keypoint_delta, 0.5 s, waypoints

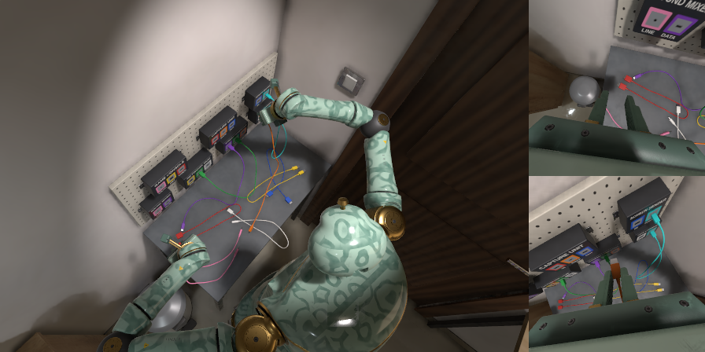R 98 889 689, -29 87 40, 82 0 57, 15. L -179 1112 271, -37 87 33, 66 -1 75, 30. Base. Camera 2103, 10 89 45, 99 -11 0

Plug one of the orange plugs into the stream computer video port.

R585641525504500500478500486 L501500500 B500500500
